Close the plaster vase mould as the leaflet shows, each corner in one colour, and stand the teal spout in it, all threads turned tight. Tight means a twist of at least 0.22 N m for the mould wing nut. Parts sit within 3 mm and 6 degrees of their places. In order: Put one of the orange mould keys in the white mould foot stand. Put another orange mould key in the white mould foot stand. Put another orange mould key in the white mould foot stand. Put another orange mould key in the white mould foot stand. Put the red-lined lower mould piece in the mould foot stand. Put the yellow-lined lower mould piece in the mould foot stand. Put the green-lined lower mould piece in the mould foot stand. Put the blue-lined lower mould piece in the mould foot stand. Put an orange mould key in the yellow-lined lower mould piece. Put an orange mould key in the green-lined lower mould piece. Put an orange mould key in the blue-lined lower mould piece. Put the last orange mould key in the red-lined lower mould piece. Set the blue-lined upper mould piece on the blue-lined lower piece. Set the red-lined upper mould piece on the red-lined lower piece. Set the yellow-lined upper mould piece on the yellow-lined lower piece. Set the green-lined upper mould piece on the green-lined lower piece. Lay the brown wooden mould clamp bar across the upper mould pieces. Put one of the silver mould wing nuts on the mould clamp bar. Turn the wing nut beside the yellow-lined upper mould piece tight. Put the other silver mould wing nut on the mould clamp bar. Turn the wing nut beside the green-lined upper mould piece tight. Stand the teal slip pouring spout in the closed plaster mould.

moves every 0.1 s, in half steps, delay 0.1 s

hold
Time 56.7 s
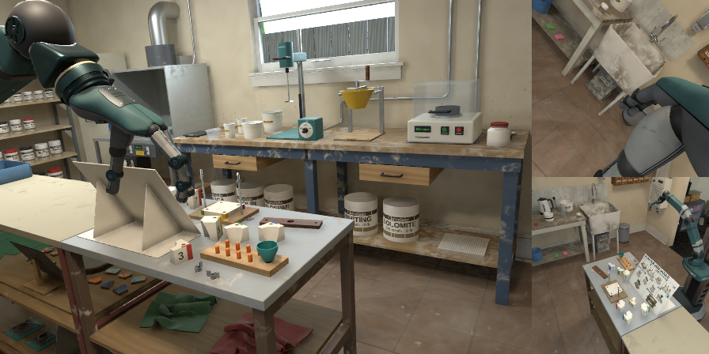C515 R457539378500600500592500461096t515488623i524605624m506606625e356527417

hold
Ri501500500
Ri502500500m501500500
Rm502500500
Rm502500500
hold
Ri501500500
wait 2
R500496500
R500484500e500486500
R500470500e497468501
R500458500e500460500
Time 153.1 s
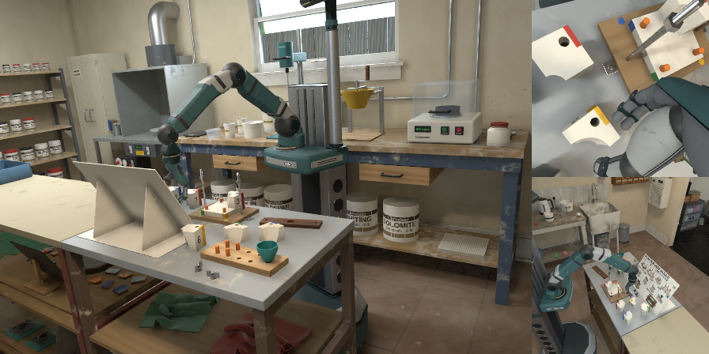C515 R399613621441580512578560484048t515515624i524578625m506579626e467509662

R501510498
R501524498
R500536500
R500540500
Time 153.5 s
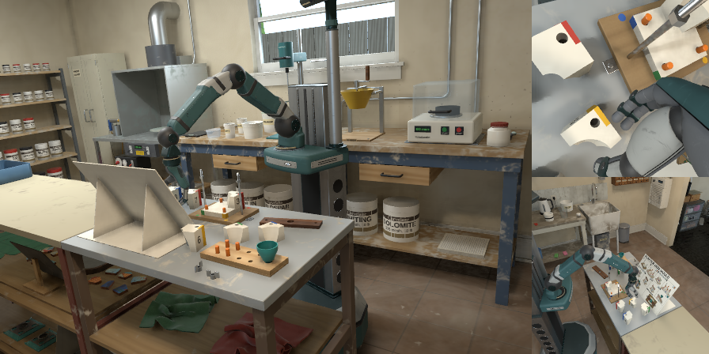C515 R399617621441580512578560484048t515515624i524578625m506579626e467510661

R500538500
R500536500
R500528500
hold
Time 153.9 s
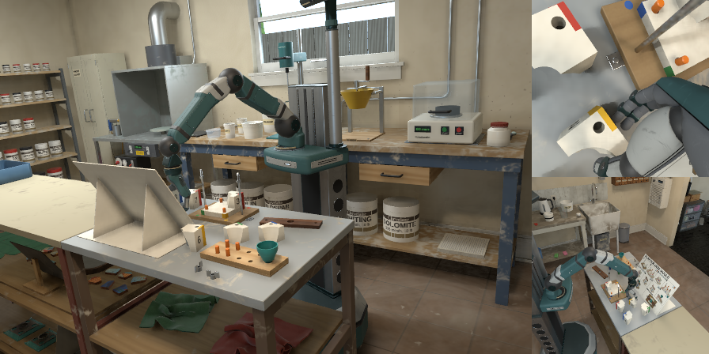C515 R399625620441580512578560484048t515515624i524578625m506579626e464514659

hold
Rt500506500i500495500m500495500
hold
Ri500495500m500495500
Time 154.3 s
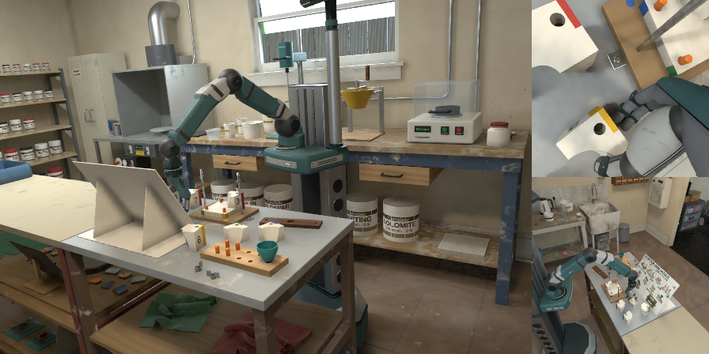C515 R399626621441580512578560484043t515518624i524575625m506576626e464515659

Rt500504500i500495500m500495500
Rt500504500i500495500m500495500
Rt500504500i501500500m500494500
Rt500499500i500501500m500494500
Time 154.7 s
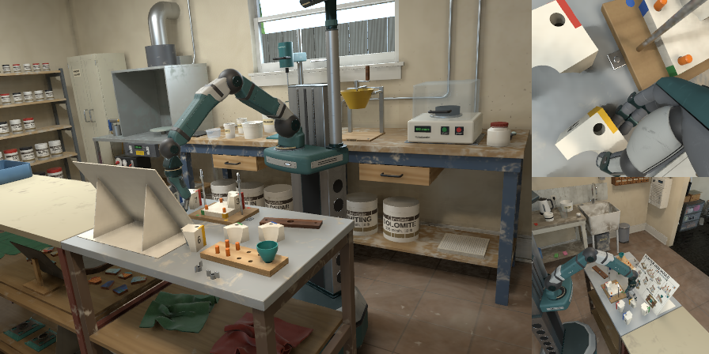C515 R399626621441580512578560484033t515522625i524571626m506570626e464515659

Rm500494500
Rt500504499i499497499m500498499
Rt500508499i500495499m500499498
hold
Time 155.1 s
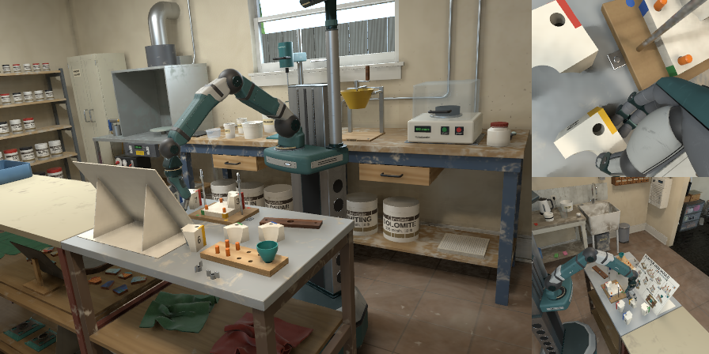C515 R399626621441580512578560484032t515522624i523571625m506566626e464515659

Rt500506499m500498499
hold
hold
R498502495500514500500
R495502488500532500500t501505499m500499500
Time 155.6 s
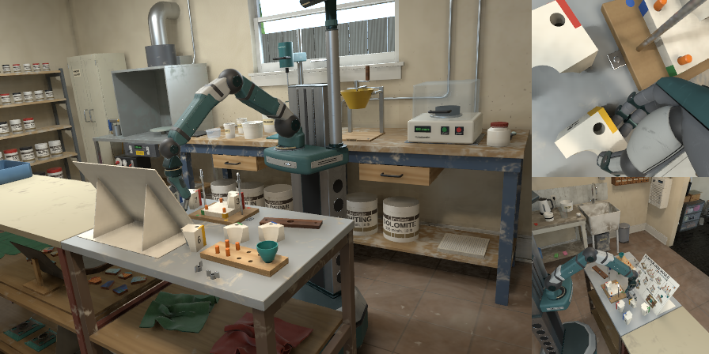C515 R399626620441580512578560484030t515523624i524570625m506566625e464515659

R491500484500546500500
R487500482500556500500
R485502482500562500500
R485502485500562500500m500497499
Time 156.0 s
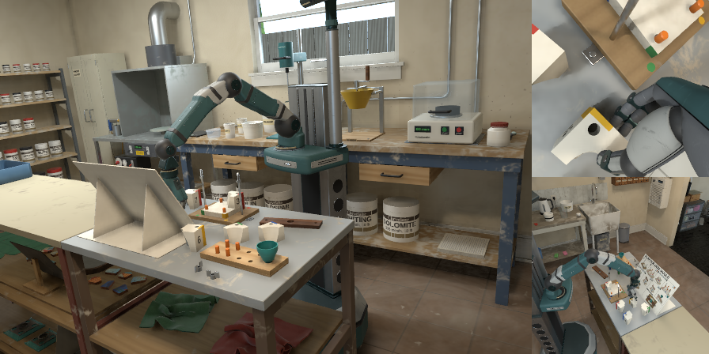C515 R398626618448580530569560460029t516523624i524568625m506567625e462519657

R483502489500560500500
R482502490500562500500
R483502493499562502500
R484500496499560502500
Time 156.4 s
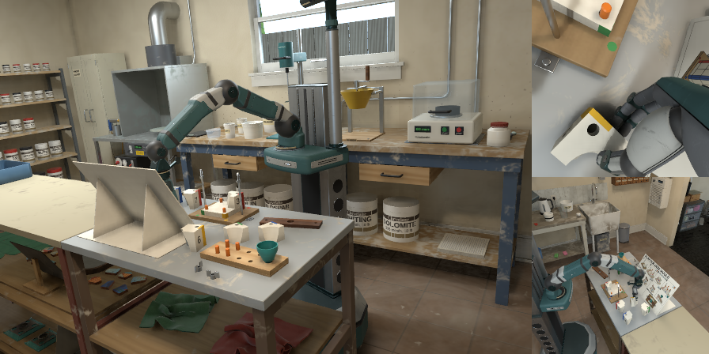C515 R395626616468580551544560433029t516523624i524568625m506567625e458525655

R485500499500560500500
R484502500500562500500
R485502503499562502500
R485502506500560500500
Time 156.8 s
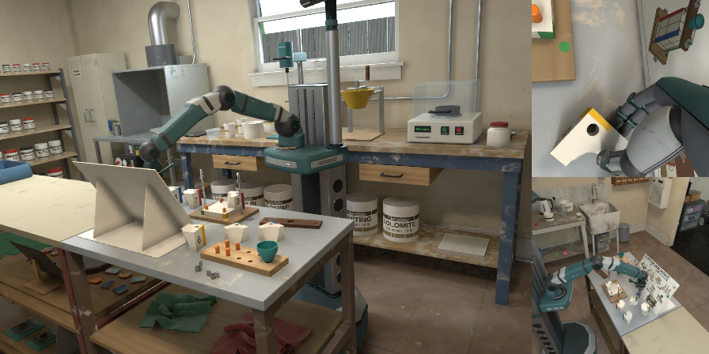C515 R393626616494580560509560421029t516523624i524568625m507567625e455530655

R486502508500560500500
R487500511500560500500
R491500513500560500500
R492502511500556500500
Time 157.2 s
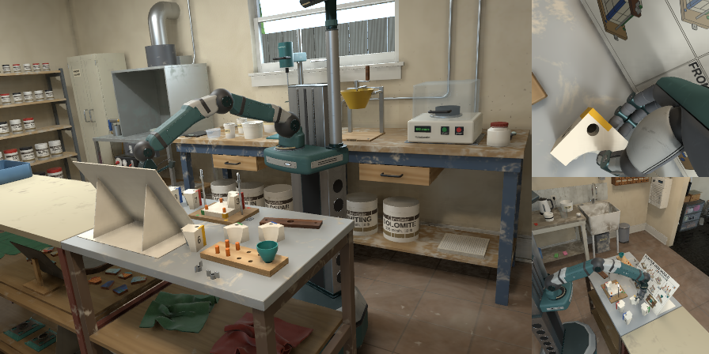C515 R391626617518580558477560424029t516523624i524568625m507567625e453533656

R494502511500544500500
R495500509500528500500
R497500505500514500500
hold
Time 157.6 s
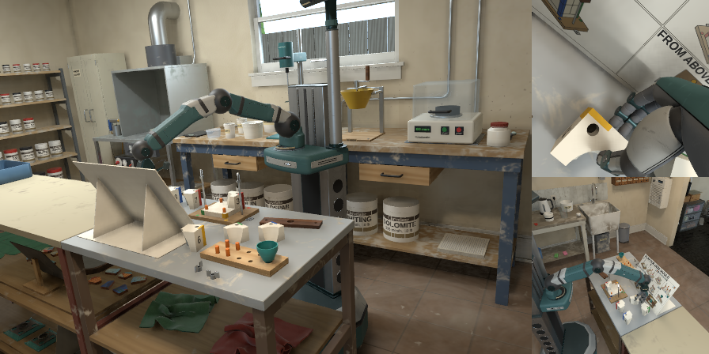C515 R391626619538580547450560438029t516523624i524568625m507567625e451532658

hold
Rt499504500m500499500
Rt500501500
Rt500499500i500501500m500501500
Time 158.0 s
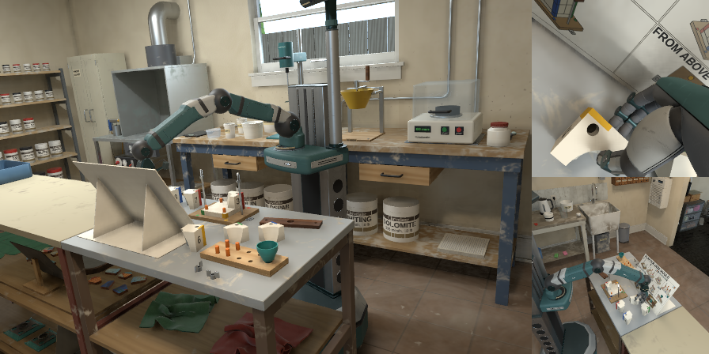C515 R390626619539580546448560440029t516523624i524568625m507567625e451532659

Rt500497500i500504500m500503500
Rt500495500i500506500m500506500
Rt500492499i500508500m500511500
Rt500495500i500506500
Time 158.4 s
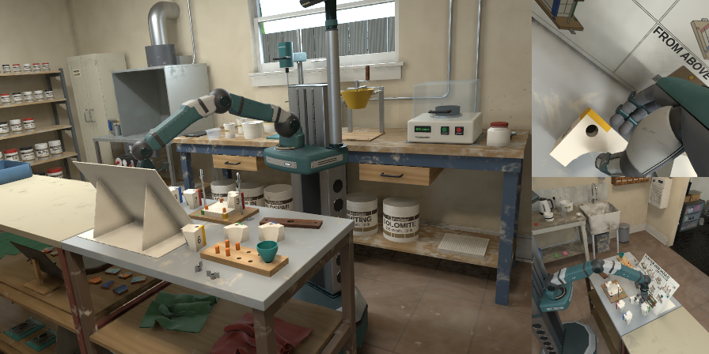C515 R390626619539580546448560440035t516520624i524571625m507570625e451532659

Ri500504500
hold
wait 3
R500496500
R500480500499500502500
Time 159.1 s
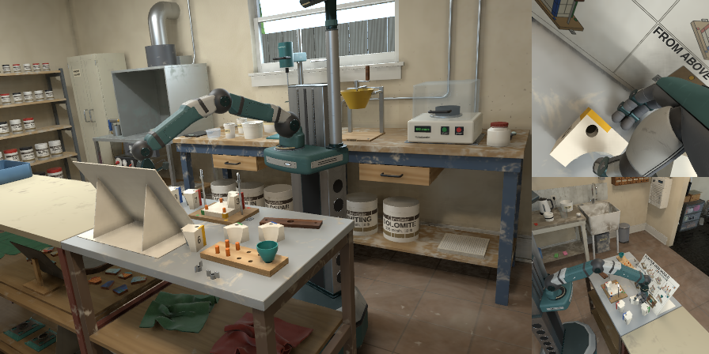C515 R390626619539580546448560439048t516515624i524578625m507579625e451532659

R501466498497500505500
R500462496493494512500i500501501
R498468495488490521500t500502500
R501472498486488526500t500506500i500498500m500498500
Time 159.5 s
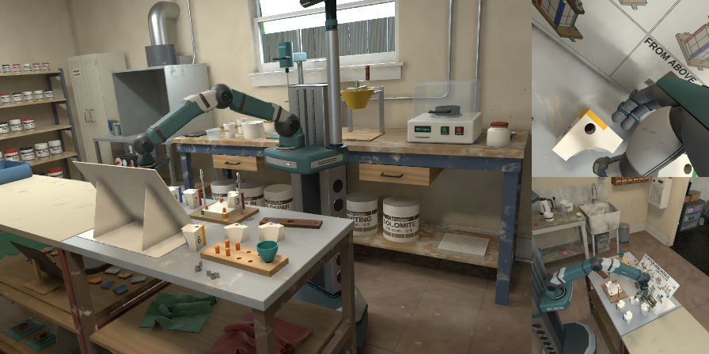C515 R390620618535583544447556437048t516515624i524578625m507579625e454527660

R506474501485488528500t500504500i500496500m500496500
R511478506484486530500t500503500i500497500m500498500
R514484508485486531500t499500500i500498500m500498500
R511498508489490524500t500504500i500498500
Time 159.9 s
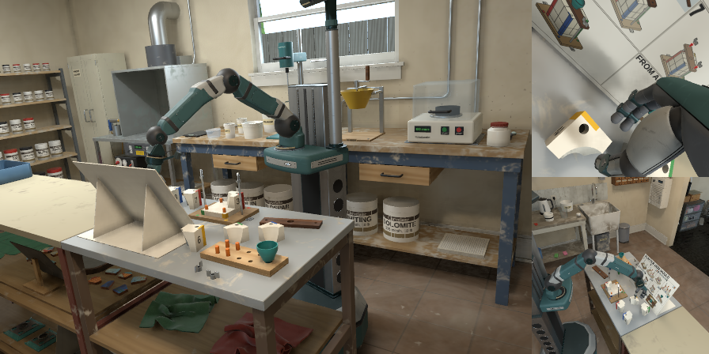C515 R390615618512592536443536426041t516519624i524575626m507576625e462512665

R508508507493492517500t500499500i500499500m500501500
R505510503t500499500m500499501
hold
R500500500500500500500m500499500
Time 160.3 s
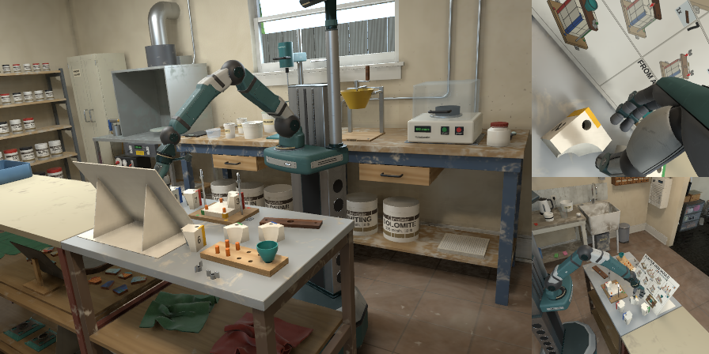C515 R392616619498595531444524421040t515520624i524574625m507576625e466507667

hold
R500502500
R500518500
R500536500500498500500
R500542500502496501500
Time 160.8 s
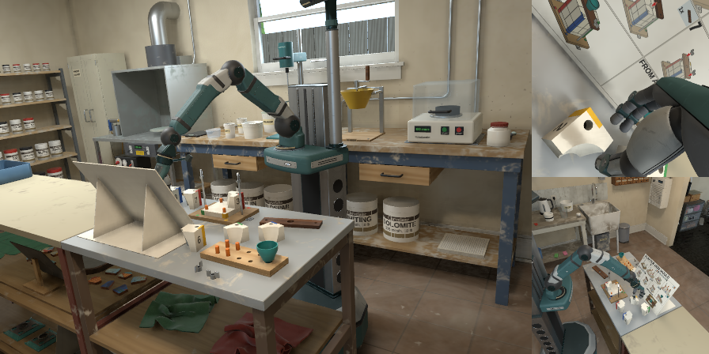C515 R392616619498595531444524421040t515519624i524574625m507575625e466507667

R500540500
R500522500
R500508500499500502500
hold
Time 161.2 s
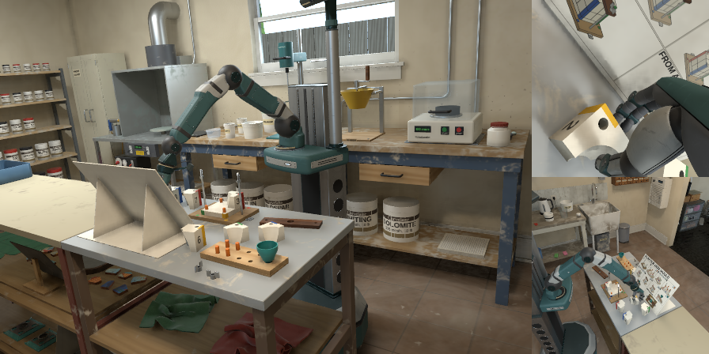C515 R392625619497595532445525420040t515519624i524574625m507575625e463511665

Rt500505500i500495500m500495500
hold
Rt500505500i500494500m500495500
Rt500505500i500494500m500495500
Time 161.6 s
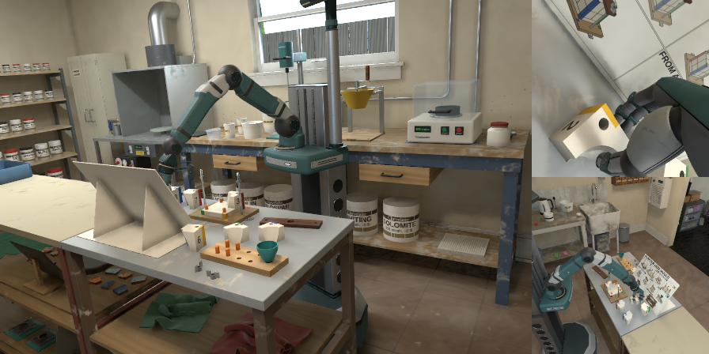C515 R392625619496595531445524420033t515522625i524570626m507571625e463511665

Rt500504500i500494500m500495500
Rt500505500i500499500m500495500
Rt500500499m500495500
Rm500495500
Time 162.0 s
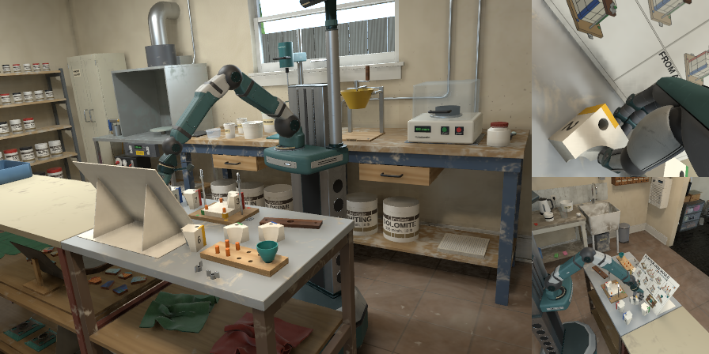C515 R392625619496595531445524420026t515525625i524566626m507566625e463511665

Rt500503499i500497499m500500499
Rt500508499i499495499m500499499
Rt500509499
hold
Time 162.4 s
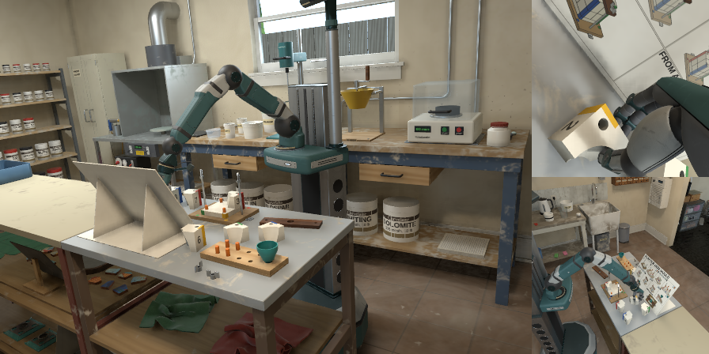C515 R392625619496595531445524420024t515525624i524566625m507563625e463511665

Rt501506499
Rt501506499
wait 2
R499500502497508496500
R497500505495518493500
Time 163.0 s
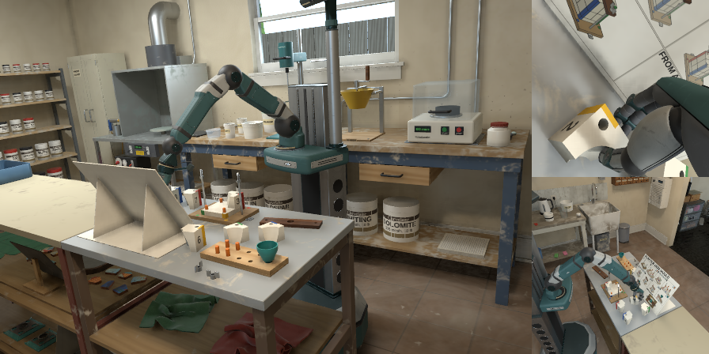C515 R392625619497595531445524420023t515527624i524566626m507564625e463511665

R496500507493526492500
R496500507491530491500
R499500506493524492500
R501500503496514495500
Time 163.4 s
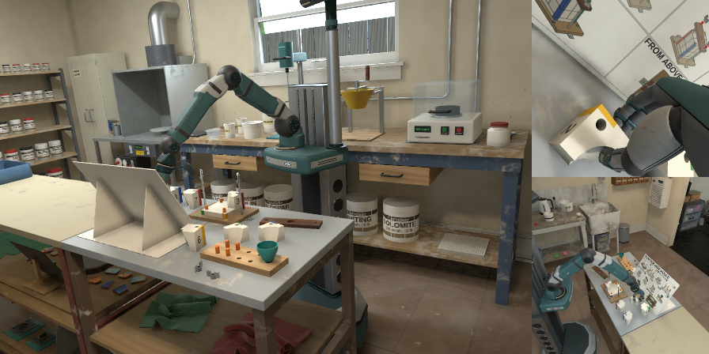C515 R391625620508596525432524431023t515527624i524566626m507564625e462511666

R499500502
R499500502500502500500
R500500500
hold
Rt502509498i500495499m499497499
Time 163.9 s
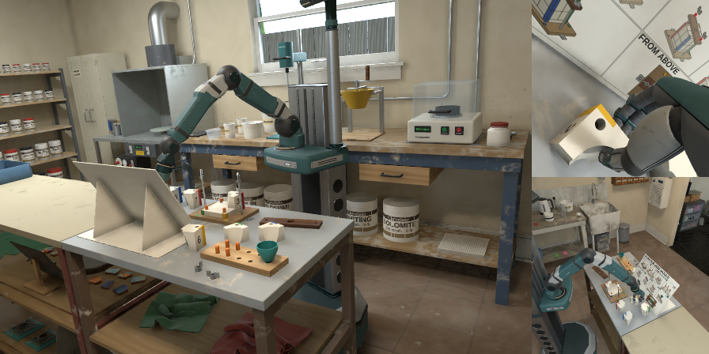C515 R392625621511597523429524434023t515527624i524566626m506563625e462511666

Rt502517495i499491497m499493497
Rt503525492i498487496m499489496
Rt503527491i498486496m500489496
R500498500
R503486499m500489495
R508474498
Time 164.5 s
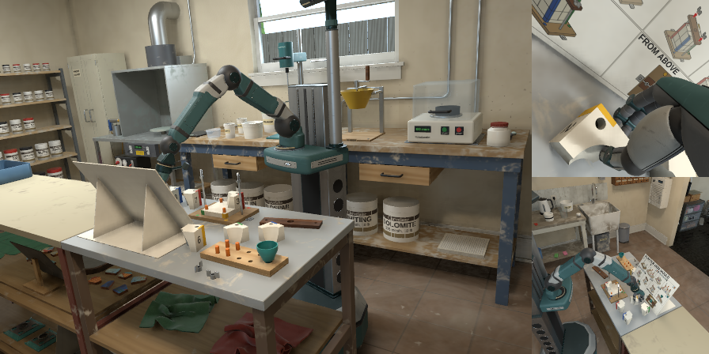C515 R392625621511597523429524434021t515528624i524565626m507563625e462511666

R525462491501496498500i498486495
R545458484501492498500
R565456476501490498500
R579456472501488498500
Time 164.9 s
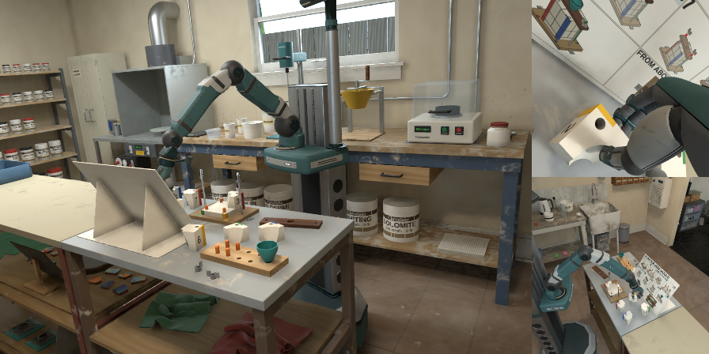C515 R397618619510596524431524432020t515528624i524565626m507563625e467506667

R586458467501486498500
R589462467501484498500
R590470465501484498500
R593474464500482500500
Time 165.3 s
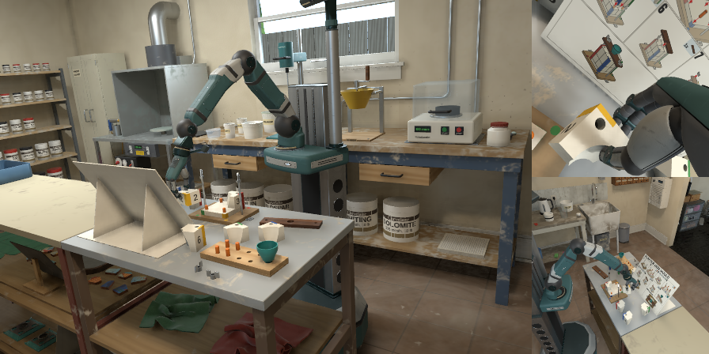C515 R415609613508596525439525425020t515528624i524565625m507563625e479497668

R595476463500480500500
R594478462500482500500
R582482467498484499500
R565486472500486500500
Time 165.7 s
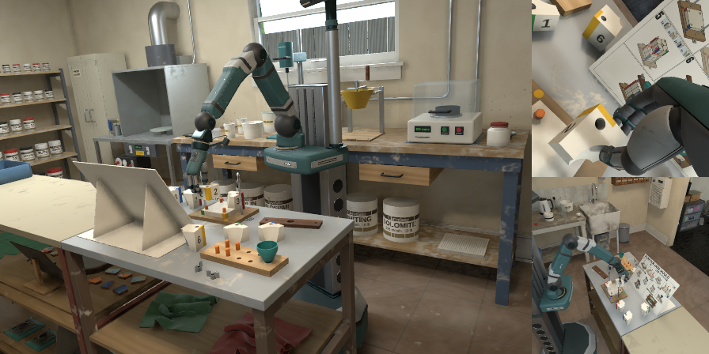C515 R434604606504597526450524417020t515528624i524565625m507563625e490492670

R543496480
R524508490501496498500
R510508494
R505502496
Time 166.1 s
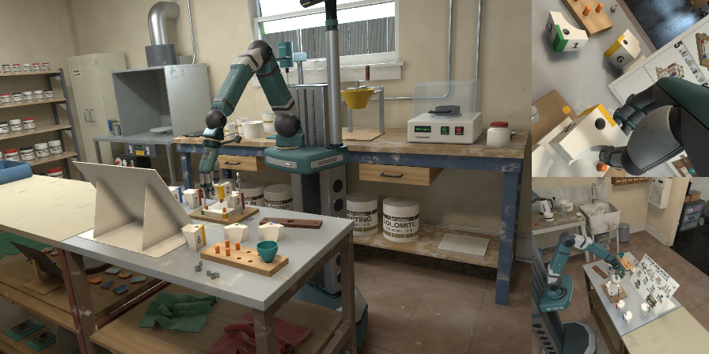C515 R444603602502597526456524413020t515528624i524565625m507563625e494490670

hold
hold
R504504502497500501500
R504508505495502502500
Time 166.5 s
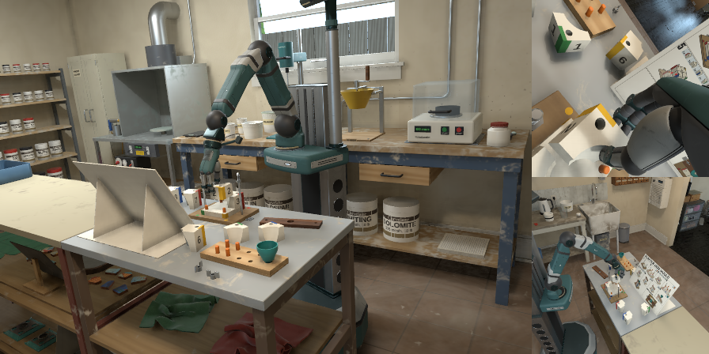C515 R444603602503597526457525413020t515528624i524565625m507563625e494490670

R503516504
R502522501
R500526500
R500526500
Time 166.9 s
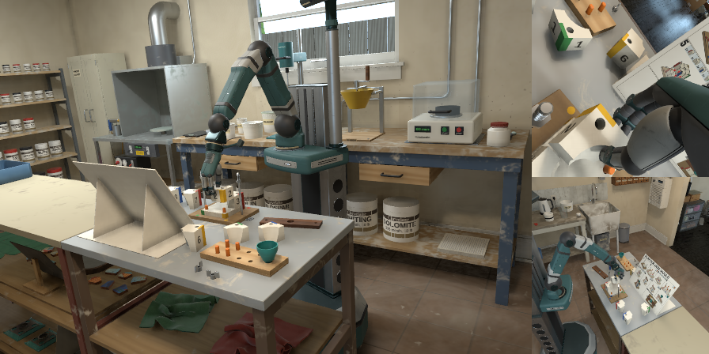C515 R445607602502597524456522413020t515528624i524565625m507563625e493491669

R500522500
R502516501
R502512501
R502512501
